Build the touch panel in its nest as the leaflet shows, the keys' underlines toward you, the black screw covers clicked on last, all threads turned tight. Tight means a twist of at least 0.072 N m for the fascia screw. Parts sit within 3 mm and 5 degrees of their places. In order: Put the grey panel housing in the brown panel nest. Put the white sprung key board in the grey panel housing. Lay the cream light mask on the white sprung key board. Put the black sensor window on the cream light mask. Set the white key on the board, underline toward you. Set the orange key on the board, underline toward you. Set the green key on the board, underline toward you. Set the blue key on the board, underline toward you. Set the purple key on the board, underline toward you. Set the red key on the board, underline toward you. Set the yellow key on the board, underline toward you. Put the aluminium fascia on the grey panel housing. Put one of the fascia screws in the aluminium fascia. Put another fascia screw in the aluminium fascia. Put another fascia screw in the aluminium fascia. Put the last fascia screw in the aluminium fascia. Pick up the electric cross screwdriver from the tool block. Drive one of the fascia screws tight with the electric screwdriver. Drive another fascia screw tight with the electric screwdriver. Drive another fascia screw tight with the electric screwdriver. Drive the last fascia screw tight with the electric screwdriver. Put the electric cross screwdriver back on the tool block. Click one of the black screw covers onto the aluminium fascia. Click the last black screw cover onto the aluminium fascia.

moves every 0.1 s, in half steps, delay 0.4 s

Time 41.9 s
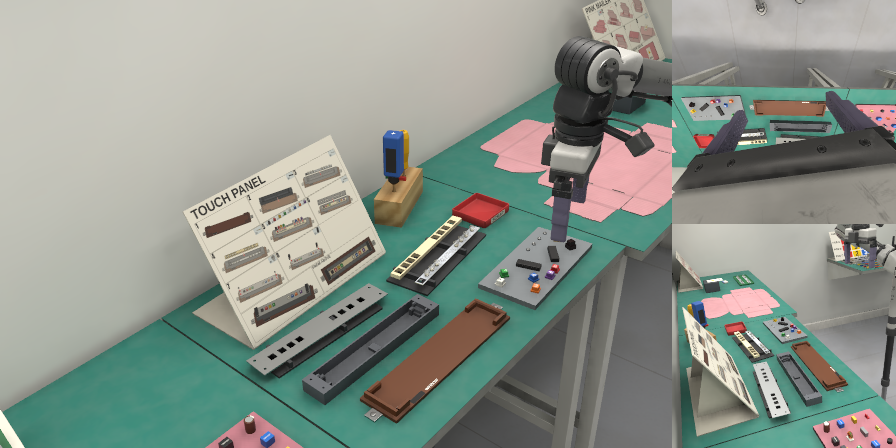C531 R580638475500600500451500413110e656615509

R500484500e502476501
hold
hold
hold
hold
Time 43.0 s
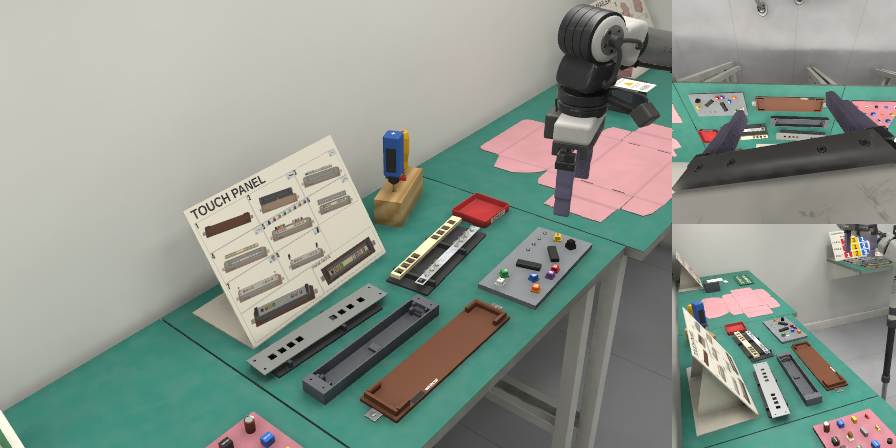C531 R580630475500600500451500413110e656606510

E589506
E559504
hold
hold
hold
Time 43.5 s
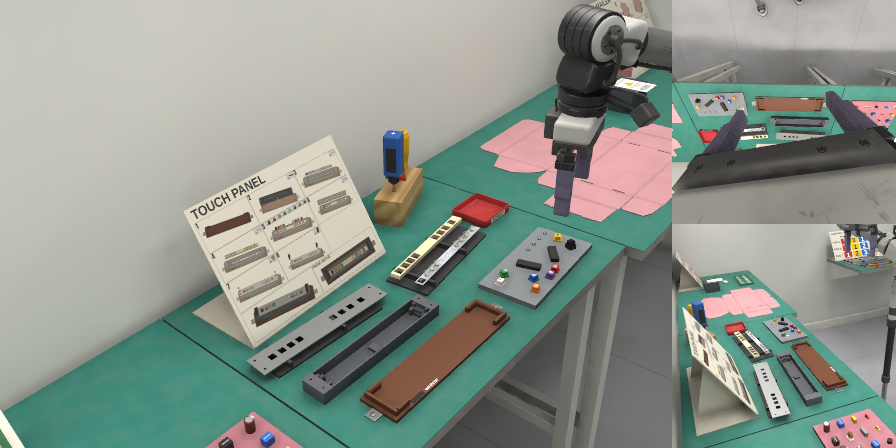C531 R580630475500600500451500413110e656606510

hold
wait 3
B507501493
B521503479
B537505465
B548507454
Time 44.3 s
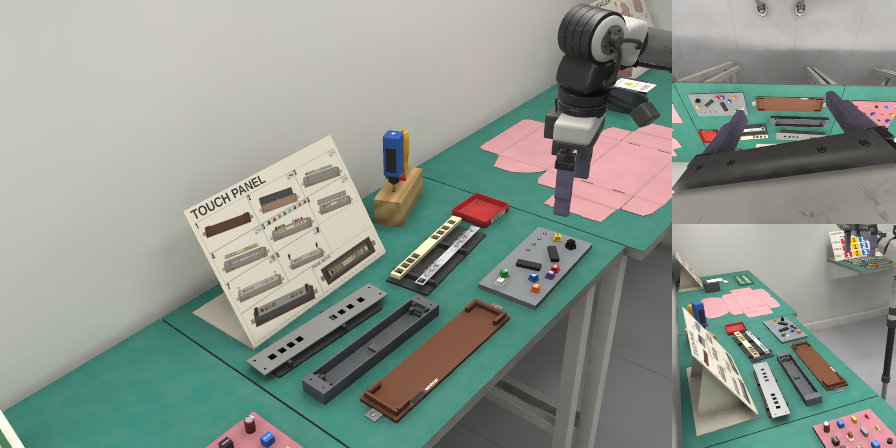C531 R580630475500600500451500413110e656606510

B554507449
B554507448
B548506453
B537505463
B523503478
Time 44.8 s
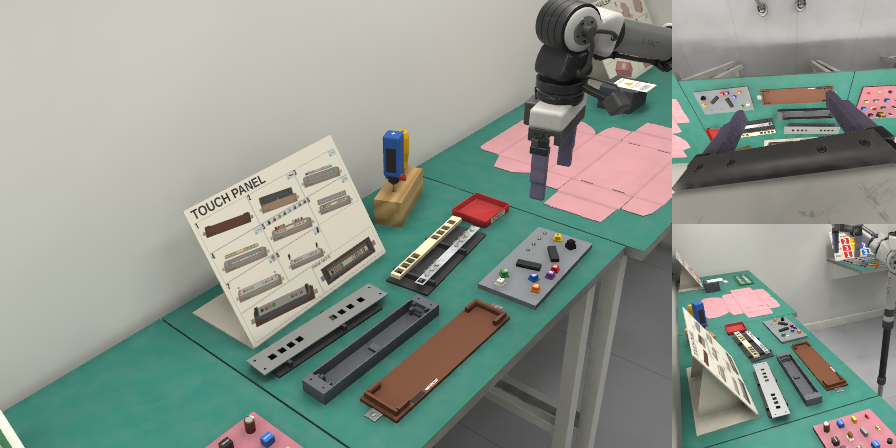C531 R574630489500600500443500418110e653606517

hold
hold
R492518500500506500460 B500500500
R477540505500518500460
R466558510500544500460e491494503
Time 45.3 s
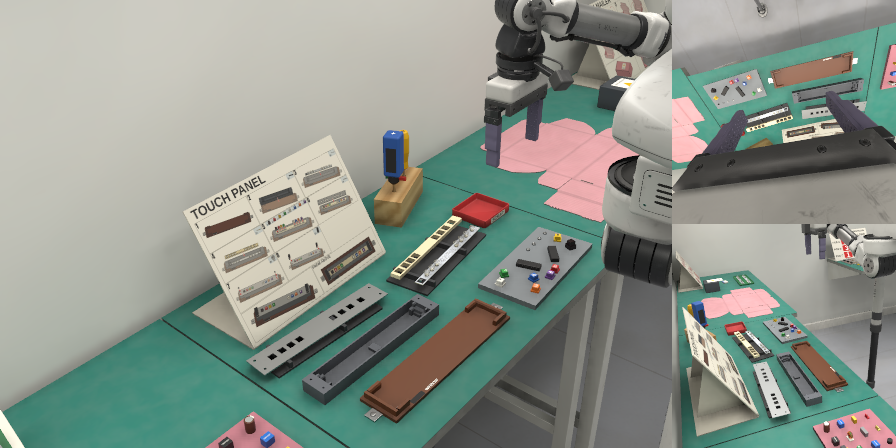C531 R567630515500600500431500427110e649606529

R464564509500570500500e486494505
R469556505501584501460e481506515
R472548505501588501500e484496507
R473544506500590500500e487496507
R476542506500590500500e482510516
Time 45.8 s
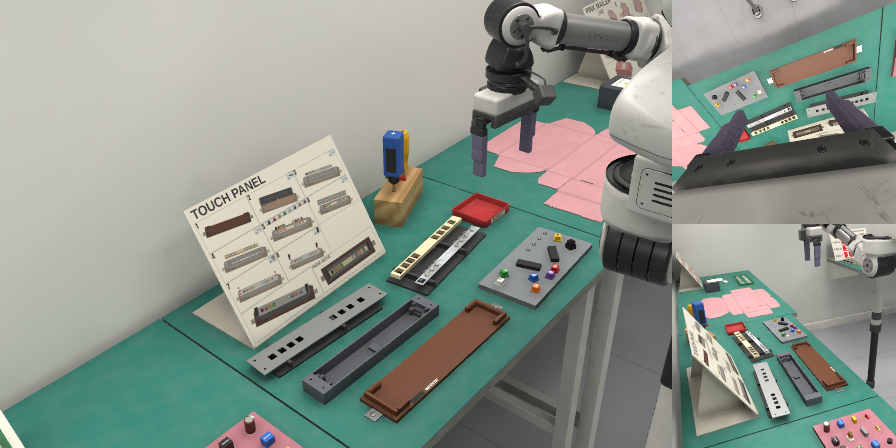C531 R562640516500600500416500446097e647605530

R477542505501590501500e478522523
R477542505501590501500e481520521
R476540506501590501500e478522520
R477540505500590500500e478516518
R476542503500590500500e478516518
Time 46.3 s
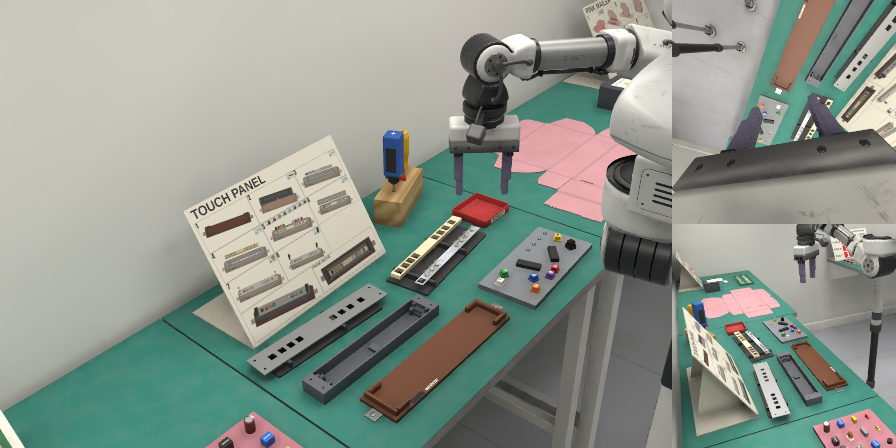C531 R554653517501600500404501526065e641606534

R476542506501590501500e480510513
R476540506501590501500e477516516
R477540505500590500500e475514515
R477542505500590500500e475522518
R476540506501590501500e476512512
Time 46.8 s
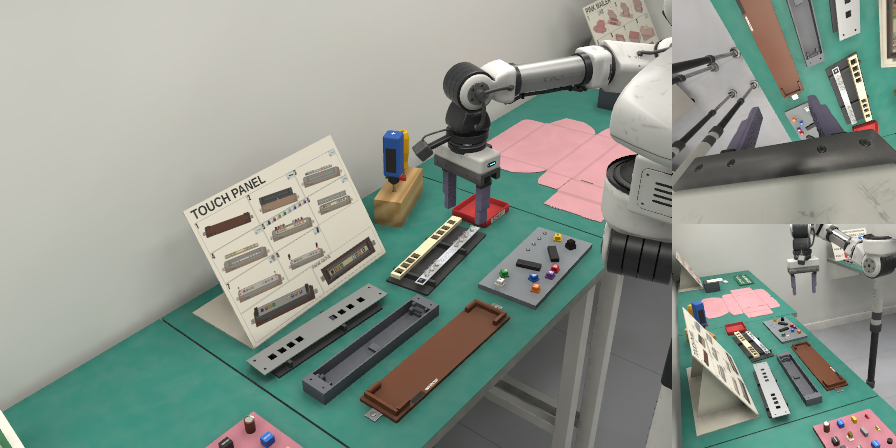C531 R548664519500600500457500590065e635611539

R476540503501590501500
R476540503500590500500e474502508
R477540505500590500500e473522515
R476542506500590500500e476512512
R476542506500590500500e473496506
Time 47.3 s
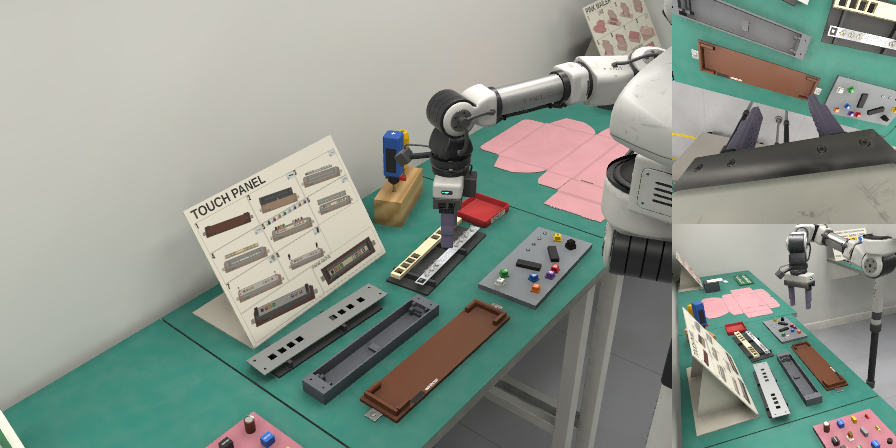C531 R541676520500600500539500592065e628613543

R477540505500590500500e470492503
R477540505501590501500e470494503
R476542506501590501500
R474546505500590500500
R472550505500588500500
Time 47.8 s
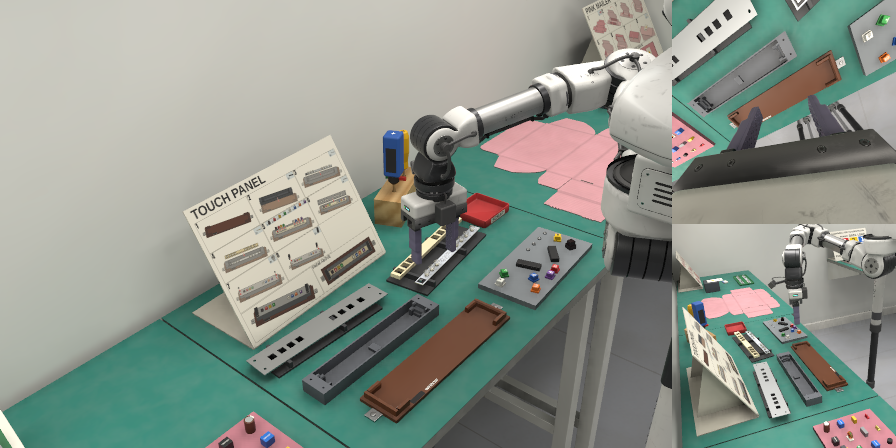C531 R535687522500600500595500531065e620615545

R466558507500578500500
R464562509500564500500
R471552508500540500500
R480534505501516501500
R490516501
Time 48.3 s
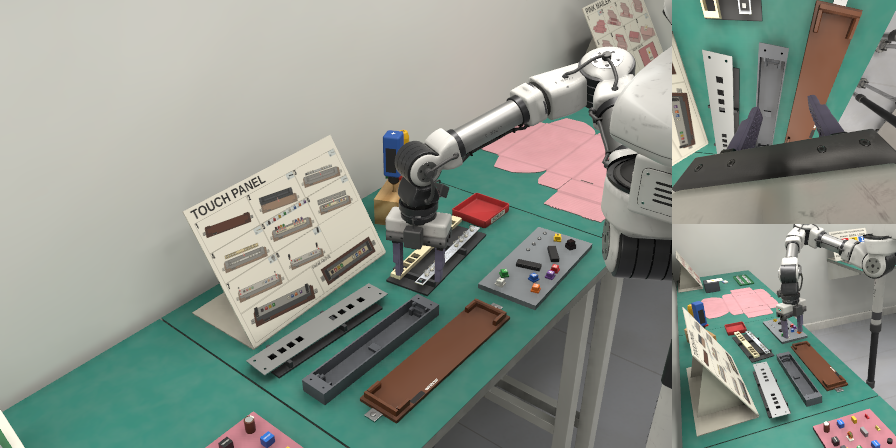C531 R527700523500600500587500450065e609616547

R497504500500500500500
R500500500
hold
R500502500
R499518501
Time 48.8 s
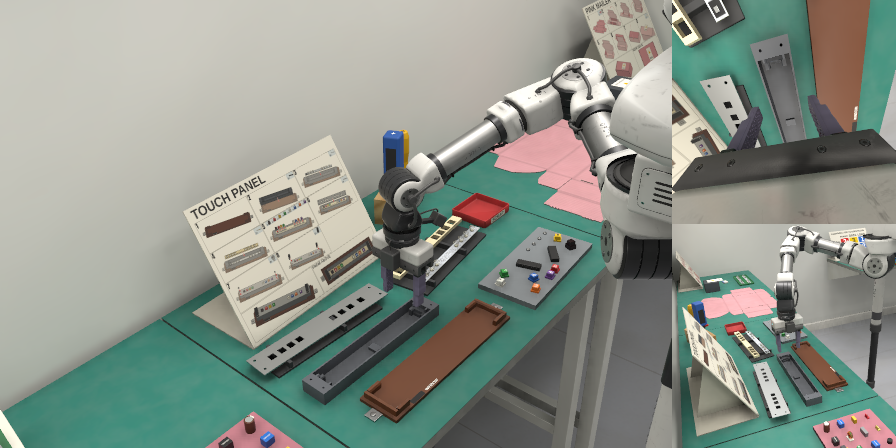C531 R522710525500600500571500430065e603620548

R497536503
R497554503
R499560501
R500554500501500501500
R500542500
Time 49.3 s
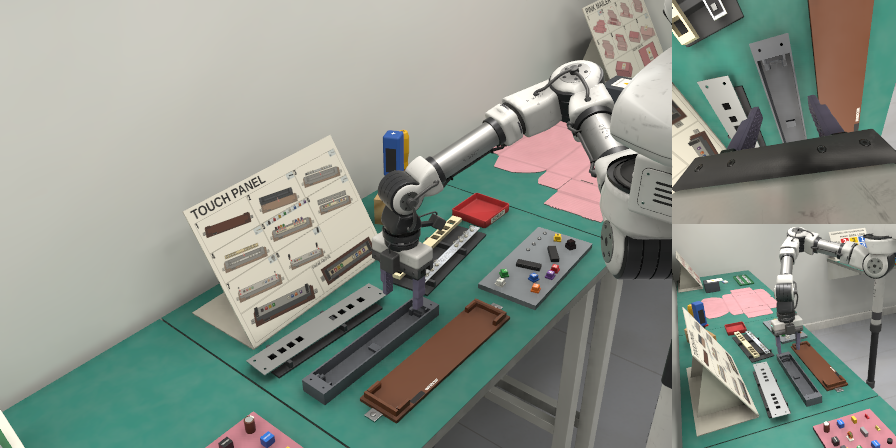C531 R521714525500600500571500430065e601622549

R500528500
R500516500
hold
hold
hold
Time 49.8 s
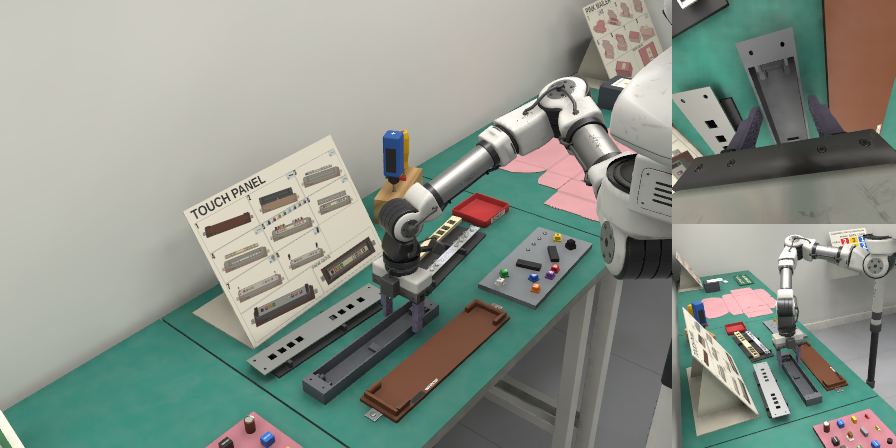C531 R521727525500600500571501430065e599628550

R500500500500500500460
R500500500500500500460
R500500500500500500460
hold
R500500500500500500460
R500500500500500500490
R500490500500500500490
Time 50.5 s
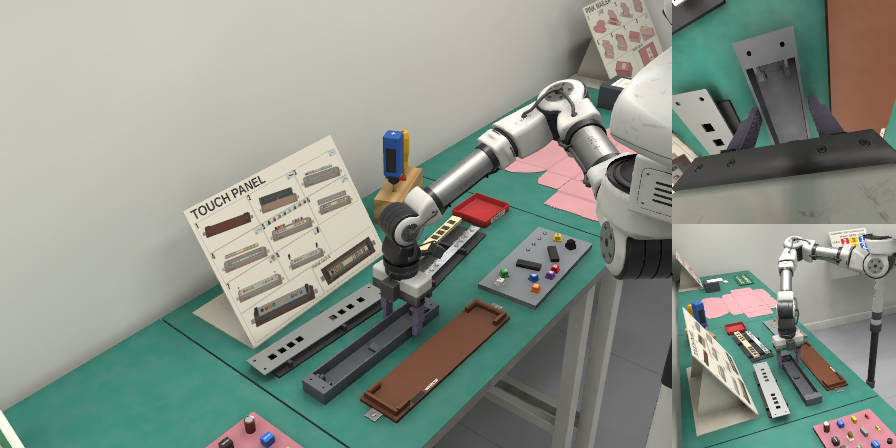C531 R521728525499600501571501430059e598630550

R500470500500500500490
R507456499
R523452495500498500500
R538458491
R548468490e555480495
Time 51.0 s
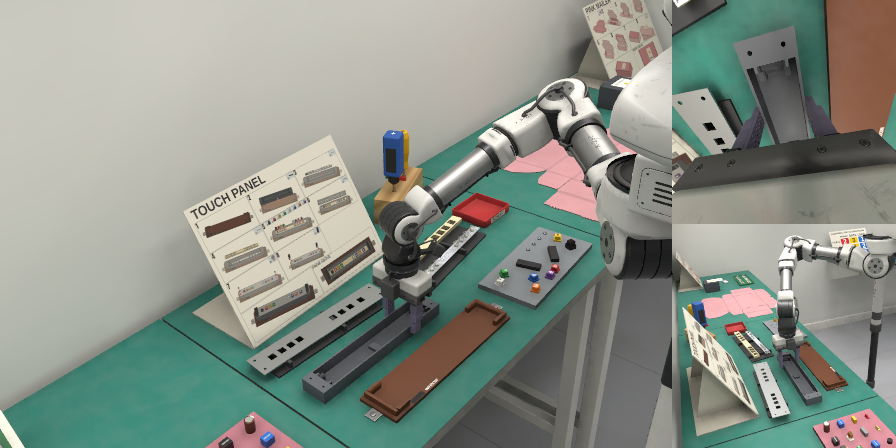C531 R521725525500600501571501430055e599628550

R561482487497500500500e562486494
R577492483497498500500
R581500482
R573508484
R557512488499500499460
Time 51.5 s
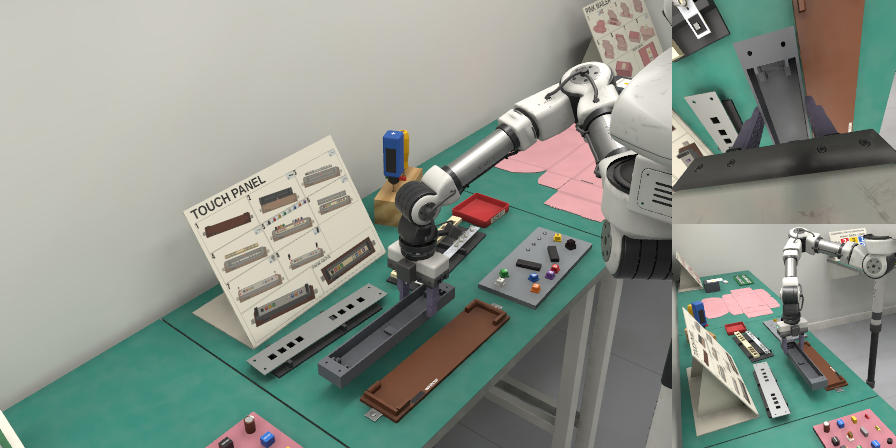C531 R532716523500600501572501431055e611621548

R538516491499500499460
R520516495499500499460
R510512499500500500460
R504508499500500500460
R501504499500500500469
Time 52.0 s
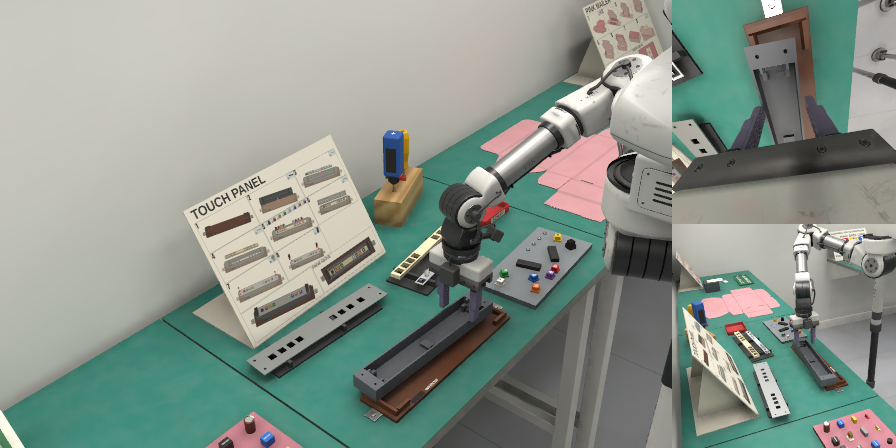C531 R549717519499600500573500431053e625618545

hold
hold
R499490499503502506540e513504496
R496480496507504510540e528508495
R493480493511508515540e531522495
